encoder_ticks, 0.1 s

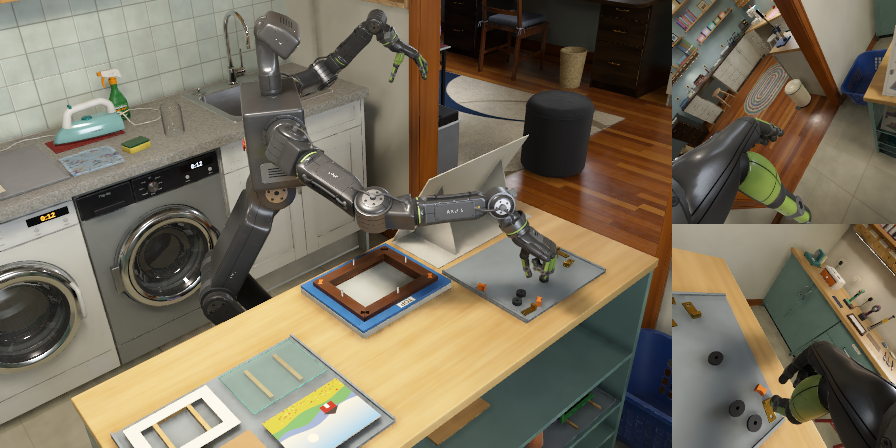R joints 63 55 -51 53 56 -60 22, 606 -565 102, -1 1 -100, 89 -46 -2, 9, tips 15 30 125, 15 63 126, 7 43 74, -10 40 66, -21 39 60. L joints 73 56 -34 101 65 -102 29, 509 338 330, 0 0 -100, -100 0 0, 96, tips 15 12 123, 21 -106 124, 4 -106 125, -13 -107 122, -28 -104 102. Torso joints 466. Base. Camera -37 -1831 1061, 10 86 -50, 99 -15 -6
2768,2677,1470,2648,2681,1370,2301,9,15,30,125,15,63,126,7,43,74,-10,40,66,-21,39,60,2884,2683,1666,3200,2784,885,2373,96,15,12,123,21,-106,124,4,-106,125,-13,-107,122,-28,-104,102,466,0,0,2048

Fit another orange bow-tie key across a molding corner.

2769,2611,1470,2555,2638,1420,2301,8,15,30,125,15,64,125,6,44,74,-10,40,66,-21,39,59,2883,2685,1667,3203,2785,885,2375,96,15,12,123,21,-106,124,4,-106,125,-13,-107,122,-28,-104,102,466,0,0,2048
